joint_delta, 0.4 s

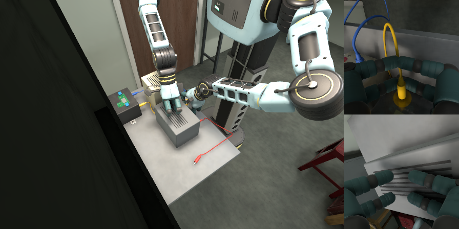R joints 88 -1 -111 79 -91 40 6, 453 171 111, 13 47 -87, -23 -84 -49, 18, tips 19 -18 109, 19 16 109, -19 16 108, -19 -17 109. L joints 73 56 -116 125 51 -37 -3, 338 94 25, 14 -44 -88, -5 89 -45, 0, tips 19 1 107, 19 -9 109, -19 -10 108, -19 10 109. Torso joints 789. Base. Camera 627 531 662, -25 -54 -81, -88 48 -4

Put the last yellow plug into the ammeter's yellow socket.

R491499491501487485511515t500500500i500515507m500516509r500500500 L518490501472550509461500t500488488i500514490m500520482r500480482 T499 B500500500
